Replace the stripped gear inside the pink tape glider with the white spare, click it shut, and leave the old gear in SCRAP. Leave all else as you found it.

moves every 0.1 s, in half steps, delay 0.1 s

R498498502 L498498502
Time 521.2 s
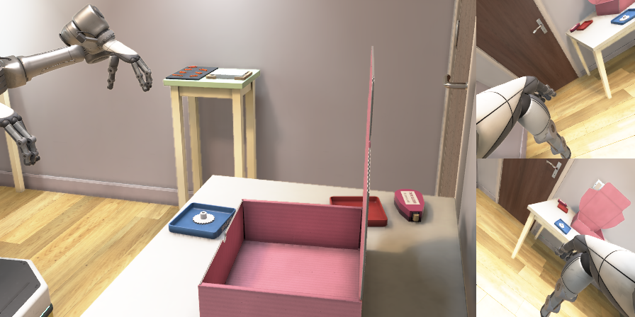C520 R369600537500600500598500481104t509490633i525612635m507613635r489613631e274588501 L409594678500600500402500519104t509510633i525388635m506387635r489387631e364576764

B502500500
B506500498
B513501496
B520501494
B526502493
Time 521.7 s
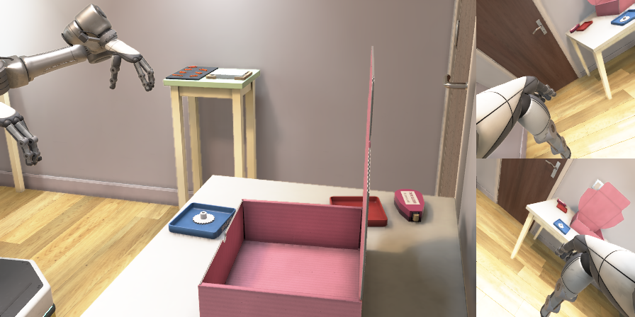C520 R371599536500600500598500480104t509490633i525612635m507613635r489613631e276588501 L412594676500600500402500520104t509510633i525388635m506387635r489387631e367576763

B532502491
B537502489
B542502488
B548502487
B552502486
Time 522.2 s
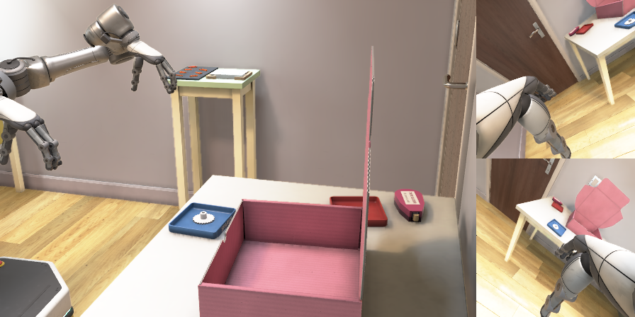C520 R385600529500600500597500477104t509490633i525612635m507613635r489613631e288588497 L432594667500600500403500523104t509510633i525388635m506387635r489387631e388576757

B555502484
B558503483
B561503483
B562503483
B563503482
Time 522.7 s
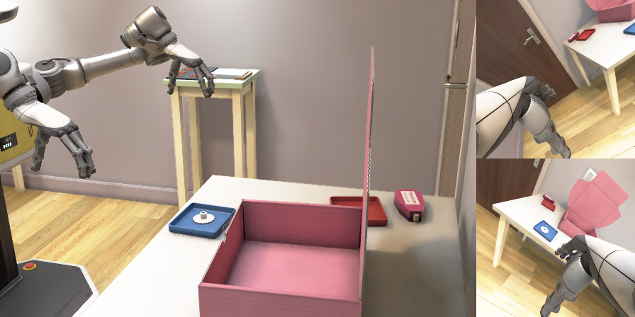C520 R408600516500600500596500471104t509490633i525612635m507613635r489613631e308588491 L462594652500600500404500529104t509510633i525388635m506387635r489387631e423576744

B564503481
B564502482
B562502483
B560503483
B558503483
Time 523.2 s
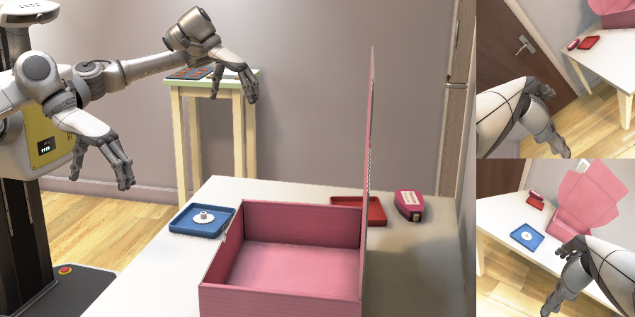C520 R431600500500600500594500465104t509490633i525612635m507613635r489613631e330588482 L495594632500600500406500535104t509510633i525388635m506387635r489387631e461576727

B555503484
B551502486
B547502487
B542502488
B537502489
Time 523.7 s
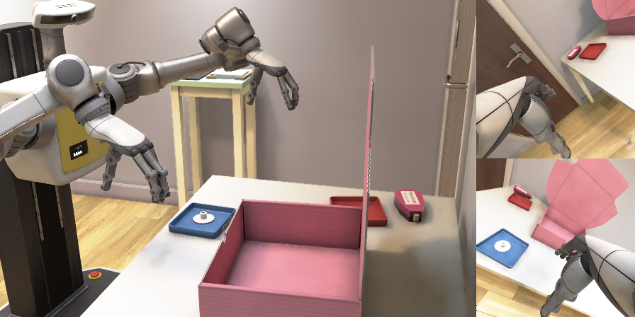C520 R449600487500600500591500460104t509490633i525612635m507613635r489613631e347588473 L520594615500600500408500540104t509510633i525388635m506387635r489387631e493576710

B531502491
B525501493
B518501495
B512501497
hold
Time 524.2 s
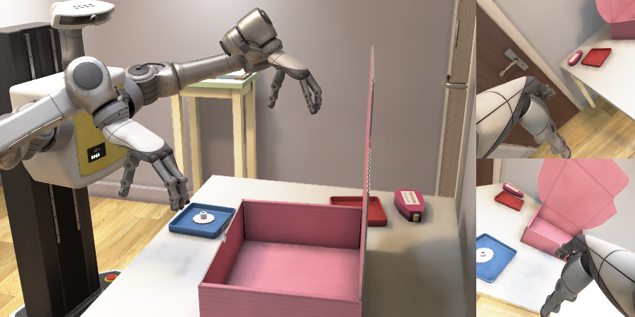C520 R458600479500600500590500457104t509490633i525612635m507613635r489613631e357588468 L532594605500600500410500543104t509510633i525388635m506387635r489387631e510576701

hold
hold
hold
hold
hold
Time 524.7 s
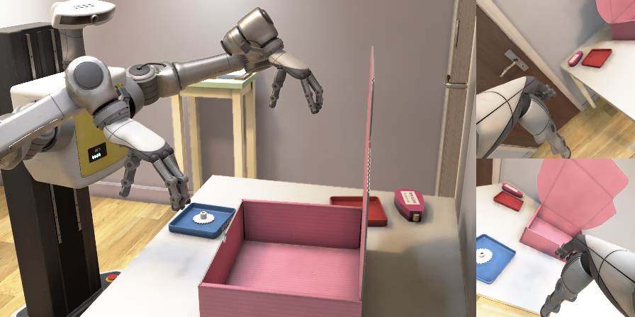C520 R458600479500600500590500457104t509490633i525612635m507613635r489613631e358588468 L533594605500600500410500543104t509510633i525388635m506387635r489387631e511576700

hold
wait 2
Li498500500m499514500r500505501
Li495500500m498542489r499529498
Li493500500m499559463r499563474
Li494500500m501547448r501561447
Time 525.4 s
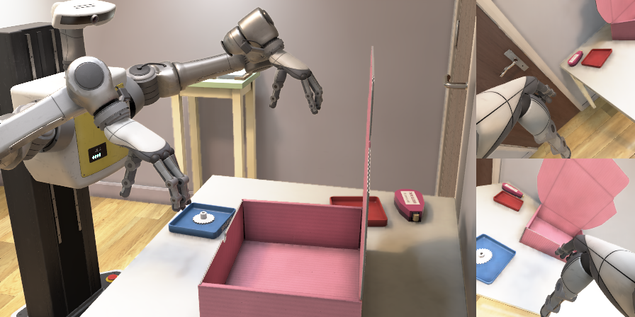C520 R458600479500600500590500457104t509490633i525612635m507613635r489613631e358588468 L533594605500600500410500543097t509510633i523388635m505406634r488397632e511576700

Lm502522459r505533448
Lm501505481r502508471
Lr500502492
Lm500500499r500500494
Lm500500499
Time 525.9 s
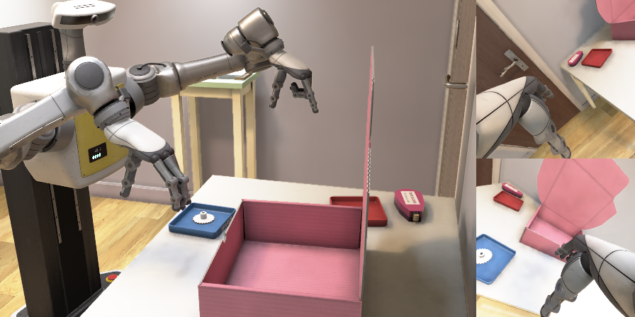C520 R458600479500600500590500457104t509490633i525612635m507613635r489613631e358588468 L533594605500600500410500543073t509510633i517388634m507453581r490457576e511576700

hold
Rr500491501
Rr499460495
Ri501500500r500434467
Rr500445446
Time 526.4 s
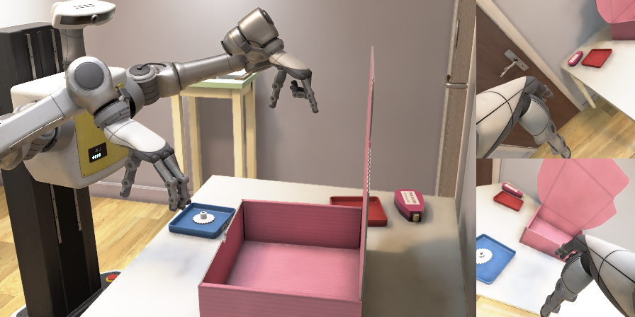C520 R458600479500600500590500457104t509490633i525612635m507613635r488598632e358588468 L533594605500600500410500543073t509510633i517388634m507453580r489456571e511576700

Rr502474452
Rr501496473
hold
Rr500500495
hold
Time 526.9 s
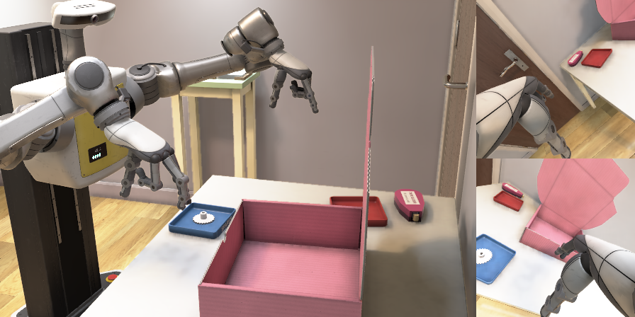C520 R458600479500600500590500457104t509490633i526612635m507613635r489543573e358588468 L533594605500600500410500543073t509510633i517388634m507453580r489456571e511576700

R500498502t500503501i500498501m500499500 L500500500t500497501i499506501
R516496508500498500500t501507501i500495501m500495500 L510504490496498502500t501493501i499509501
R536494516500496500500t502510501i500491501m500492500 L524508478490496504500t502490501i500511501
R558490522498494500500t502510500i500492499m500490500 L544514460482492504500t502490500i500510500
R572488528498494500500t501509500i500497498m500489500 L556520444476490506500t501491500i500505500
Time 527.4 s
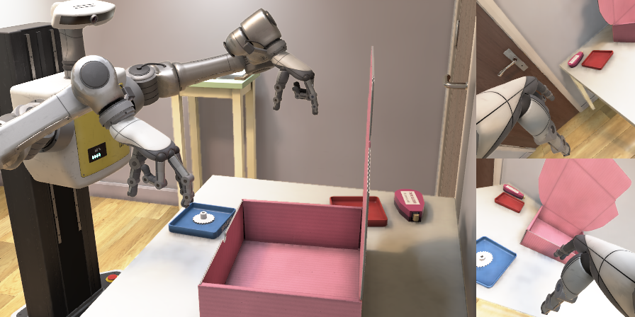C520 R462599481500600500591500458092t510497634i525603637m506608635r489543571e363589467 L535595603498600497409500542062t510503634i516397635m507453580r489456571e512578698

R578488532498492500500t501509500m500489500 L564524436474488506500t501496500i500505500
R578488532498492500500t501504500i500497499m500495500 L566524434472488506500t501497500
R576486532498492498500t500503500i500496500m500495500 L566524434470488506500t500497500
R576486532500492498500t500502500i500495500 L566526432470486506500
R578488532500492498500i500495500 L566526432470486506500t500492500i500510500m500500499
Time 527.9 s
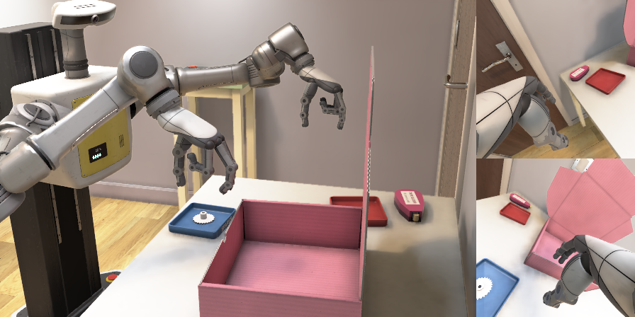C520 R482597488499600499594501465072t512508634i525597635m506595635r489543571e388592469 L552601585493596475405501532049t511494634i516405635m507453580r489456571e516588688

R578488530498492498500t500509499i500495500m500495499 L566526432470486506500t500501500i500501500m500499500e506540450
R578488530498492498500t500499500i500499500m501500500 L566524432470488506500t500501500i500498500m500500501
R574488530498492498500t500499500i500499500m500501500 L564524432470488506500m500500501
R566490528498494498500 L564526432470486506500
R554490522500494498500t500499500 L564526432472486506500
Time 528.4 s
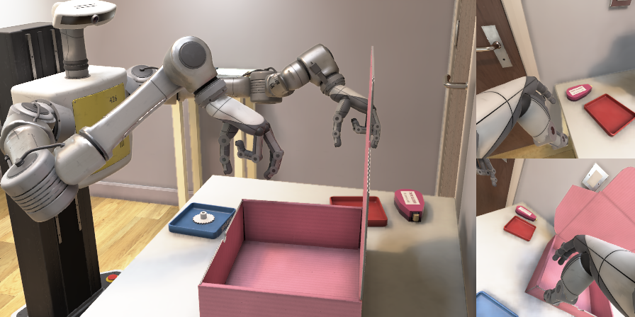C520 R504594495499600498596501472065t512510634i525592635m507592635r489543571e410591475 L569608565490586450402500521047t511492634i516406636m507453581r489456571e517598673

R536492514500496498500 L564524430472486506500
R518496508 L562524432472486506500
R506496504 L550520444476488504500
L538514458480490502500
L522506474486494502500
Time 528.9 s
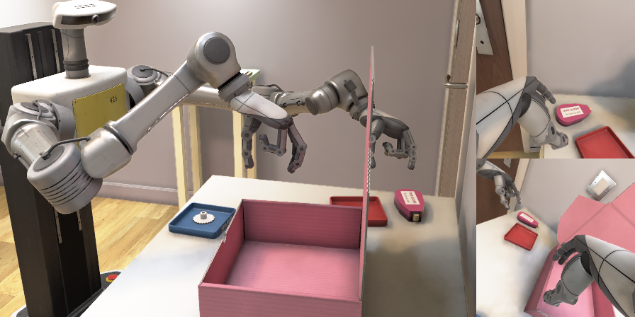C520 R513593499499600498597500474066t512510634i525592635m506592635r489543571e418589479 L586614547490572431401497510047t511492634i516406636m507453581r489456571e515605655

L512502486492496500500
Ri500501500 L506498496
hold
hold
hold
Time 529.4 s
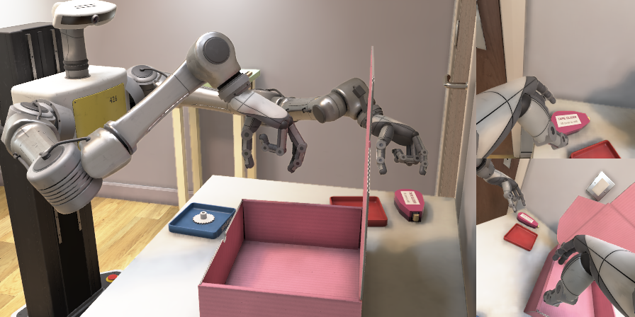C520 R513593499500600498597500474067t512510634i525593635m506592635r489543571e418589479 L590615543492567426400497508047t511492634i516406636m507453581r489456571e514607650

hold
hold
R498496504 L496496502
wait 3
R498498502 L502510486
L506524470
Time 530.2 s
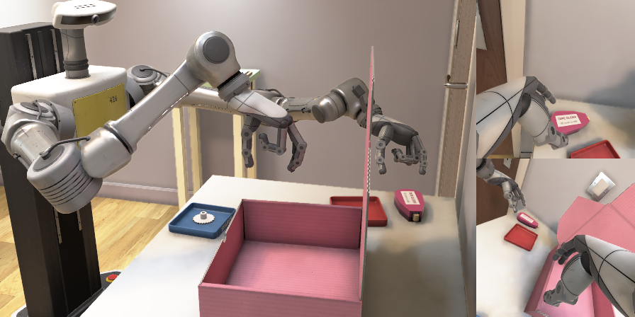C520 R513592499500600498597500474067t512510634i525593635m506592635r489543571e418589479 L590615543492567426400497507047t511492634i516406636m507453581r489456571e514607650

L508542464500498500500e488500452
L508552472e486510458
L504542486
L498528496
L498512502
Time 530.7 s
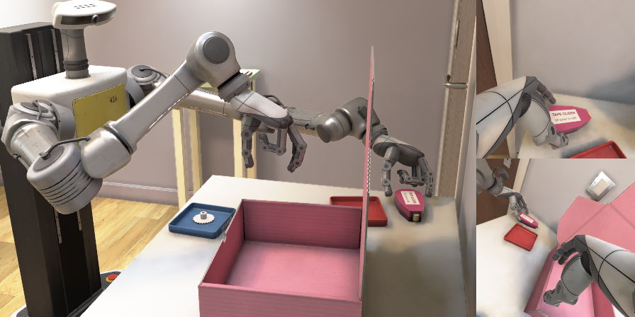C520 R513592499500600498597500474067t512510634i525593635m506592635r489543571e418589479 L592626535492567426400496507047t511492634i516406636m507453581r489456571e512609641

hold
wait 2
Lt500499500i500503500
Lt500498500i500505500
hold
Lt500498500i500505500
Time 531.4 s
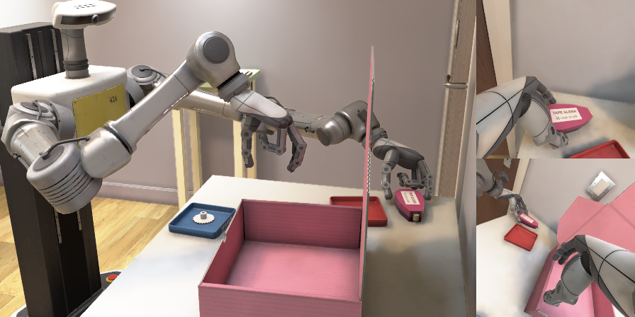C520 R512592499500600498597500474067t512510634i525593635m506592635r489543571e418589479 L592628535493567426400497507045t512492634i516409636m507453581r489456571e511610641

Lt500498500i500505500
Li500505500
Lt500498500i500505500
Li500505500
Lt500503500i500500499
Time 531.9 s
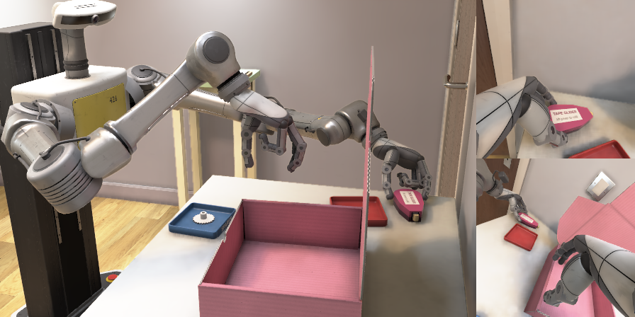C520 R512592499500600498597500474067t512510634i525593635m506592635r489543571e418589479 L592628535493567426400497507039t512490634i516415636m507453581r489456571e511610641

Lt500492500i501510499m500500498r500500499
Lt501480498i502520496m500500496r500500497
Lt502471495i503528493r500500497
Lt501472495m500500497r500500497
Lt502471495i504529493m500500497r500500497
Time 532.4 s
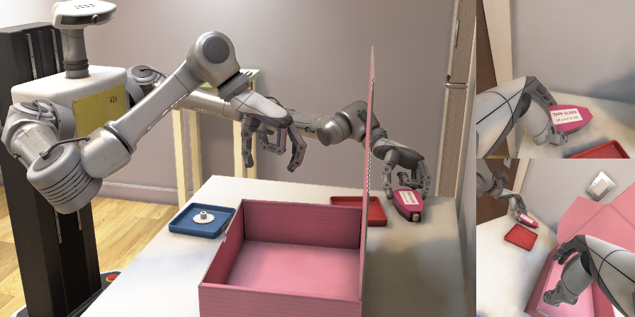C520 R512592499500600498597500474067t512510634i525593635m506592635r489543571e418589479 L592628535493567426400497507037t512489634i516419635m507453577r489456569e511610641

Lt502471495m500500497r500500497
Lt501471495m500500497r500500497
Lt502471495m500500497r500499497
Lt502471495m500500497r500499497
L496484502t502471495m500500497r500499497
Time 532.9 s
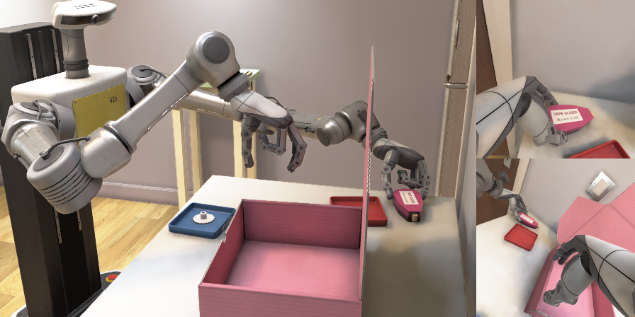C520 R512592499500600498597500474067t512510634i525593635m506592635r489543571e418589479 L592628535493567426400497507036t512488634i518419636m507453572r489456563e511610641

L496464504t502471495m500500497r500499498
L472456506500502500500t502471495m500499497
L434462508500506502500t502471495r499498499
L406478510500508502500t503471495
L394490511500508500500t503471495e506530556
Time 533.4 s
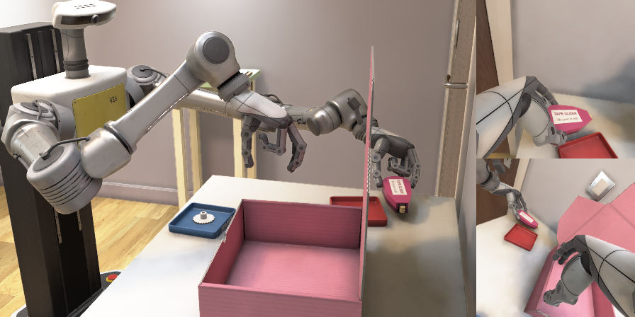C520 R512592499500600498597500474067t512510634i525593635m506592635r489543571e418589479 L583620536491567426400496509037t512488634i518419636m507452568r489454560e513609646

L388498511500510502500t503471495
L388498511500510502500t503471495
R502506512 L388498511498512502500t503471495
R508520526 L388498511498512502500t503471495
R516540544502500500500 L388500511500510502500t503471495i501529492e496522524
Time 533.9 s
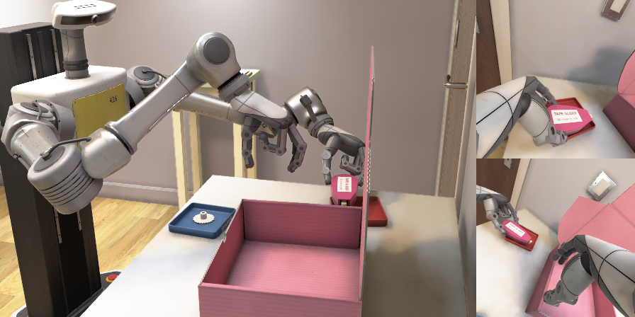C520 R513594500500600498597500474067t512510634i525593635m506592635r489543571e418590480 L554620538485567427401496516037t512488634i518419636m507452568r488453560e513618659

R524556562504500500500 L388500511502510502500t503471495e496516518
R528568572504500498500 L400510509500510502500t503471495e494522514
R530570576506500498500 L422528506500508502500t504471495i504528492
R526562568 L452538504500506502500t504471495
R520548552504500500500 L478536502t504471495
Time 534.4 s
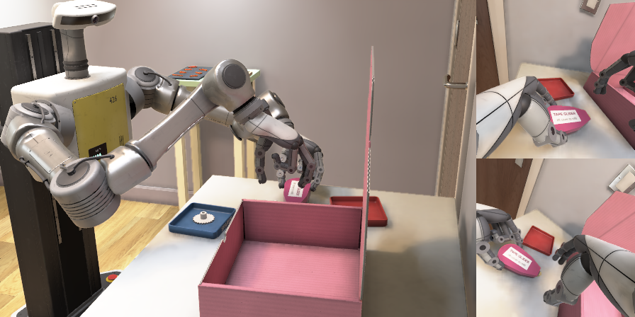C520 R520610517500600502597500474067t512510634i525593635m506592635r489543571e425599484 L530624540480567428403496523037t512489634i515419635m507452568r488453560e511625664

R512532536 L492522502t503470495
R506518522 Lt503470495
R502508512 Lt503470495
R500502504 Lt503470495
Lt503470495
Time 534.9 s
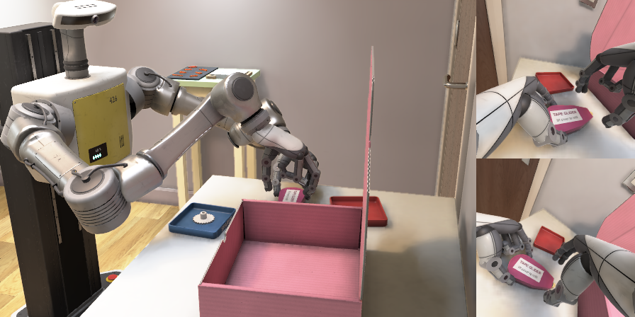C520 R523616524500600503597501474067t512510634i525593635m506592635r489543571e429604488 L528628541479566428403495524037t512489634i516419635m507452568r488453560e510629665

Lt503470495
Lt503470495
R500504508 Lt503470495
R502512520 Lt503470495
R504524534500496500500 Lt502470495
R508536544 Lt502470495
R506542538500496498500 Lt502470495
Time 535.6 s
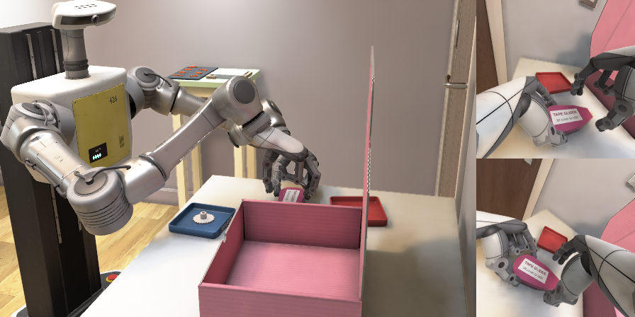C520 R524619528500600503597501475067t512510634i525593635m506592635r489543571e430606489 L528628541479566428403495524037t512489634i516419635m507452568r488453560e510629665

R502542522 Lt502470495
R498534508 Lt502470495
R498522502 Lt502470495
R498510502 Lt502470495
Lt502470495
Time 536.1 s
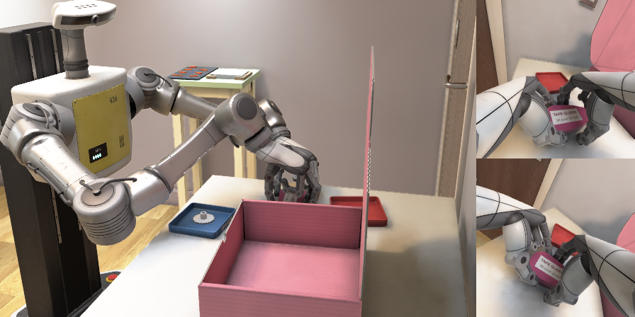C520 R525629533501600503597500477067t512510634i525593635m506592635r489543571e431613491 L528628541479566428403495524037t512489634i516419635m507452568r488453560e510629665

Lt502470495
Lt502470495
Lt502470495
R500500500t500503500i500496500m500496500 Lt504455488i507542484
Rt501504500i500495500m500495500 Lt505449484i508547479
R498500502i500495500m500495500 Lt506446482i509550477
Rt501504500i500495500m500495500 Lt505447483
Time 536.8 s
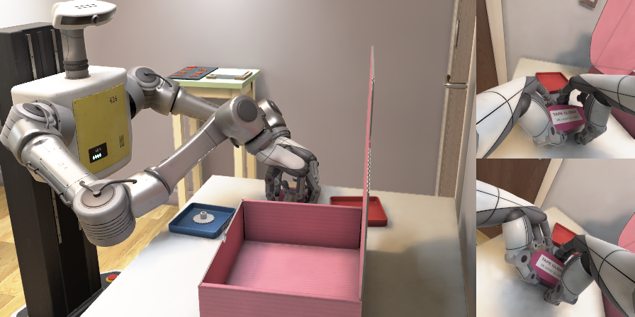C520 R525630533501600503597500477060t512512634i525589635m506589635r489543571e431613491 L528628541479566428403495524036t512487634i516418635m507452568r488453560e510629665

Rt501504500i501500500m500495500 Lt505449483i509552476
Ri501500500m501500500 Lt505450483i509553476
Rt501504500i500501500m500501500 Lt505450483
Rt501504500m500501500 Lt504450484
Rt501504500 Lt504451484
Rt501504500 Lt504451484
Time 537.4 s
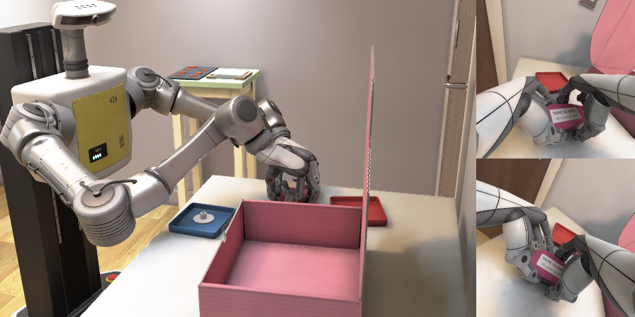C520 R525630533501600503597500477054t513519634i526590636m507588635r489543571e431613491 L528628541479566428403495524035t513485634i516417634m507452568r488453560e510629665

Lt504451484
Rt500499500 Lt504451484
Rt501519496i499489499m500489498r500501499 Lt504451484
Rt504537488i498479497m500480495r500500497 Lt504451484
Rt506548479i498473495m499474492r500500497 Lt504451484
Rt505547480r500500497 Lt503451484
Rt506547479i498472494m499473491r500500497 Lt503451484
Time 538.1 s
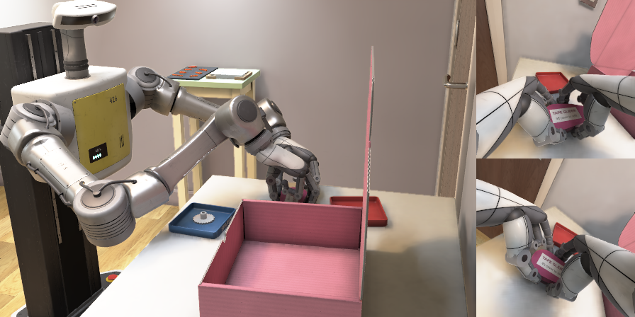C520 R525630533501600503597500477047t514524634i526589635m507587635r489543568e431613491 L528628541479566428403495524035t513485634i516416634m507452568r488453560e510629665

Rt505547479r500500497 Lt503451484
Rt505547479r500501497 Lt503451484
Rt505547479r500501497 Lt503451484
Rt505547479r500501497 Lt503451484
Rt505547479r500501497 Lt503451484
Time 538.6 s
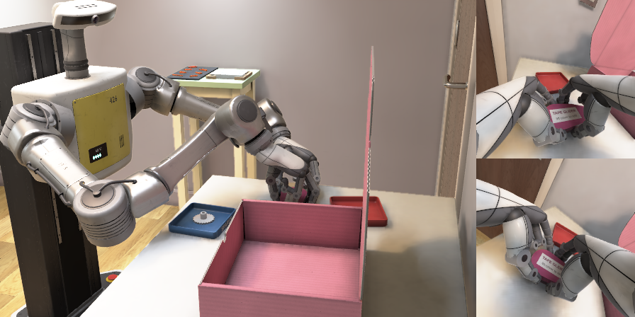C520 R525630533501600503597500477047t514524634i526588635m507587635r489544563e431613491 L528628541479566428403495524035t513485634i516417634m507452568r488453560e510629665

R498502502t505547479 Lt503451484
R498510502t505547479r500501498 Lt503451484
R498518500t505547479r500501499 L498496500t502451484
R498524500t505548479 L500494500t502451484
R498528500t505547479r500501500 L500490500t502452484
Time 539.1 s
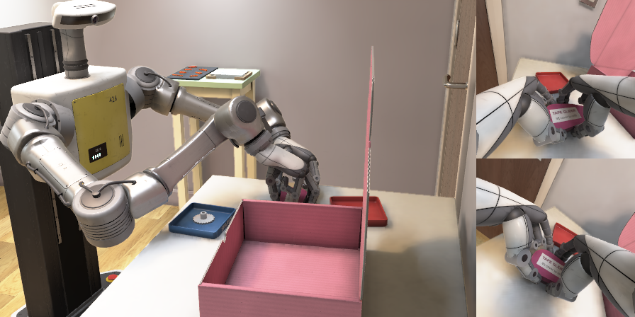C520 R525630533502600503597499477047t514524634i526588635m507587635r489546560e430614491 L528628541479567428403495524035t513485634i515416634m507452568r488453560e510629665

Rt506548479i497473495m499474492 L500488500t502452484i509555476
Rt506548479 L500486500t502452484
Rt506548479 L502494500t502452484
Rt506548479 L502494500t502452484
Rt506548479 L500492500t501452484
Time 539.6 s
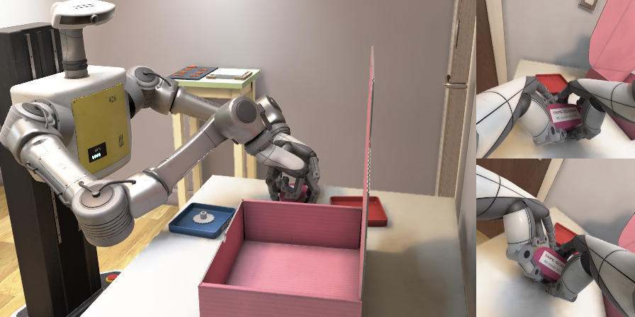C520 R525630533502600503597499477047t514524634i525588635m507587635r489547560e431614491 L528625541479566428403495524035t513485634i517416634m507452568r488453560e510628664

Rt506548479 Lt501452484
Rt506548479 Lt501452484
Rt506548479 Lt501452484
Rt506548479 Lt501452484
Rt506548479 Lt501452484
Rt506548479 Lt501452484
Rt506548479 Lt501452484
Rt506548479 L502502498t501452484
Rt506548479 Lt501452484
Rt506548479 Lt501452484
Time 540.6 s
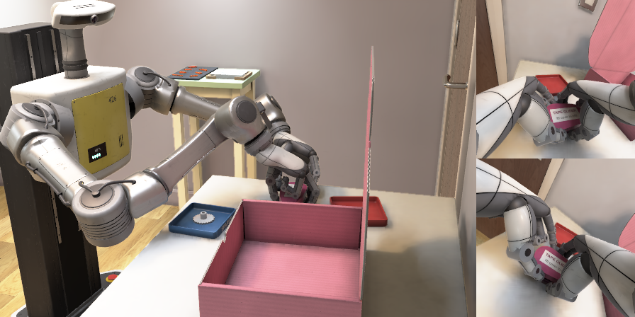C520 R525630533502600503597499477047t514524634i525588635m507587635r489547560e431614491 L528624541479566428403495524035t513485634i517416634m507452568r488453560e511627664

Rt506548479 Lt501452484
Rt506548479 Lt501452484
R498526500t504535488i499481498m499481496 Lt500456486i507551480
R498520500t501511498i500494500m500494499 Lt498463491i505544486m500499500
R498512500t500499500i500501500m500500501 Lt497469493i504540489
R498502500m500501500e500494498 Lt496472494i503536491
R496496500 Lt497473495i504532492
R496494500t500501500i500501500m500501500 Lt497472495i505528493
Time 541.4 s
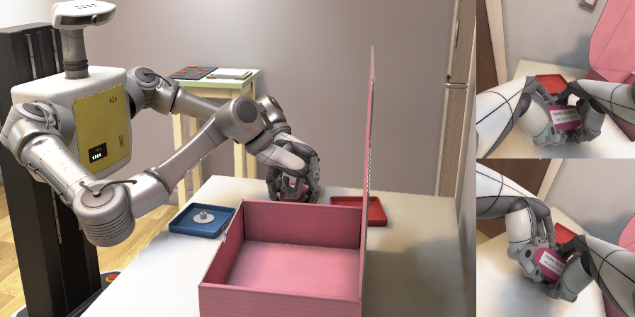C520 R525630533501600503597500477051t514521634i526590635m507587635r489547560e431613491 L529625540479566428403495524037t512489634i515419635m507451568r488453560e511627664

Rt500498500i500503500m500503500 Lt497473496i504526494
R498494502t499493499i500508500m500508500r500498504 Lt496474496i502525494
R498490502t498486499i500509500m500511500r500499505 Lt496475496i502524494
R498474502t498488500i500507500r500499506 Lt496475496
R498454500t499493500i500502500m500503500r500499506 L500496502t497476497i502523495
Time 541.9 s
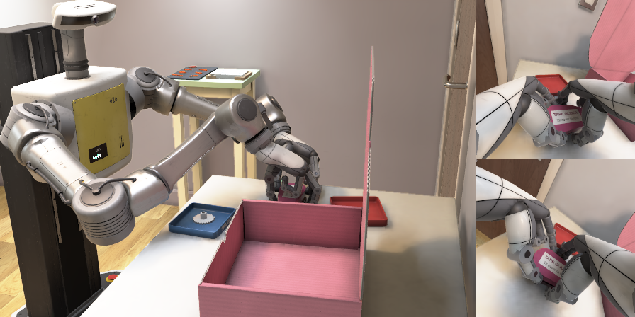C520 R525629533501600503597500477067t513514633i526597635m507596635r489545564e431612491 L529625540479566428403495524038t512489634i518420635m507451568r488453560e511627664

R498426498m500499500r500499505 L500480508t497476497
R494410490i500498500m500497500r500499504 L500468520498500498500t497476497
R484414464498500500500i500498500m500497500r500499502 L500472548t497476497i501522495
R472428438496500502500i500497500m500497500 L492484568t497476497e502494562
R466438420496500502500t500500501i500497500m500497501 L456494552t497476497e498502546
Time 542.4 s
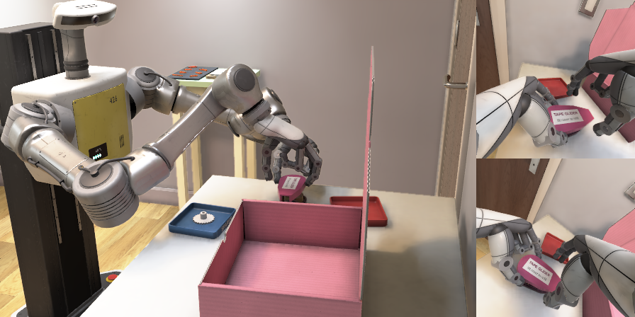C520 R523611529501600503597500477074t512507633i526598635m507597635r489544571e432602490 L529620545480566428403496524038t512490634i518420636m507451568r488453560e511626668

R464442416496500500500i500497500 L418502526t497476497
R462448414496500500500 L402512509t498477497
R464450420496500502500 L408522504t498477497
R472458436i500499500 L438538504t498477497
R480470456 L468548502t498477497
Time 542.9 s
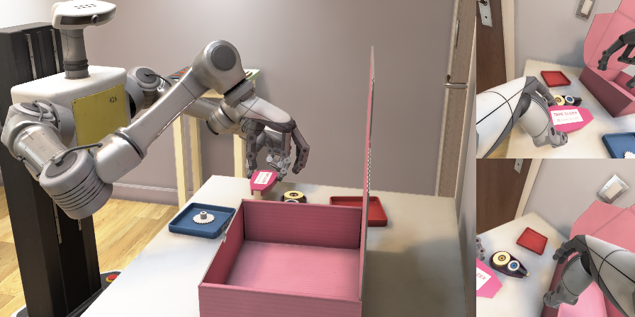C520 R514596507500600500597500477071t511507634i526595635m507594636r489543571e421593481 L511622553480566428403496524038t512490634i518420636m507451568r488453560e510630673

R490482474498500500500 L490540502500502502500t498477497
R494488486 L496526500t498477497e494510508
R496494496498500500500 L498512502t498477497e498502506
L500502502t498477497
Lt498477497
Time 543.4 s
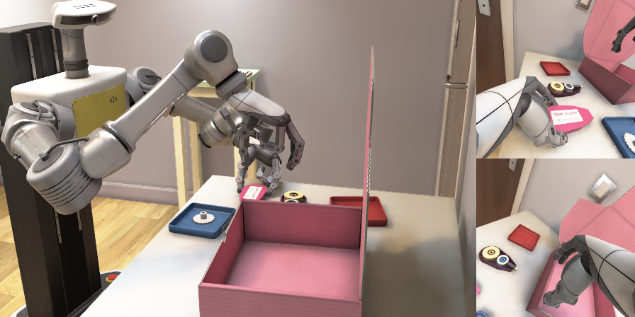C520 R511592500499600499597500477071t511507634i525594635m507594636r489543571e418590479 L507630553479566428403496524038t512490634i517420636m507451568r488453560e507636674

Lt498477497
Lt499477497
Lt499478498i502521495
Lt499489499i500510498
L500498502t500501500i499500500
Li500499500
hold
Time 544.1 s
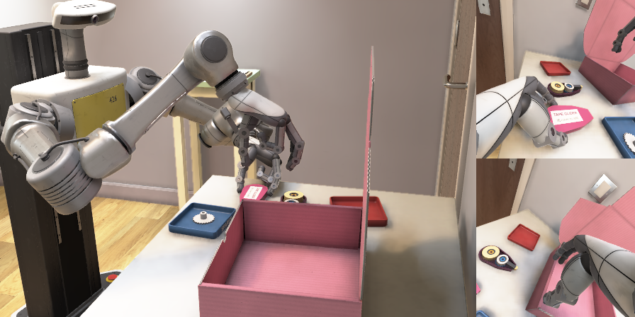C520 R511592500499600498597500477071t511507634i525594635m507594636r489543571e418590479 L507630553479566428403495524041t512492634i517418636m507451568r488453560e507636674

L498498500t500501500i501499500
Li500499500
Lt499505500i500495500m500500501r500501501
L498498502t499505500i499491500m500501506r500502505
L498494502504500498500m500502508r501503507
L498488502508500496500m500502508r501503507
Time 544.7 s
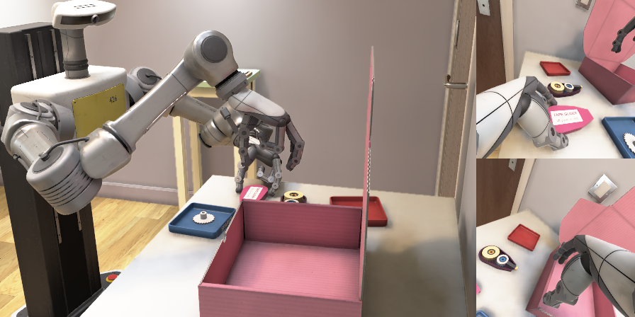C520 R511592500499600498597500477071t511507634i525594635m507594636r489543571e418590479 L507630553479566428403495525047t511495634i517413636m507451570r488454562e507636674

L498480500514500492500t500499500m500500506r500501506
L498474498520498490500t501497500m500500504r500500504
L496474498522498490500t501496500
L496476498520500492500t501496500
L498482500514500494500m500500501
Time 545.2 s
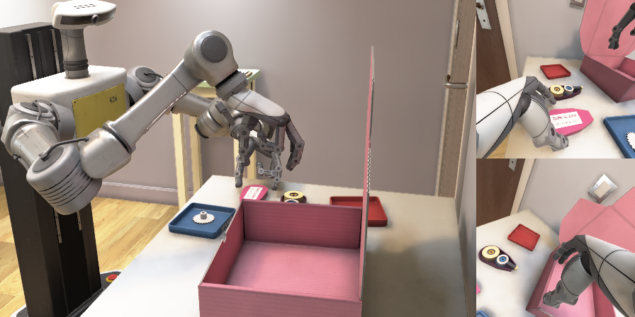C520 R511592500499600498597500477071t511507634i525594635m507594636r489543571e418590479 L507626553484576437403499523047t511494634i517408636m507453579r489456571e511626668

Lt500497500
L498494502502500498500
hold
hold
hold
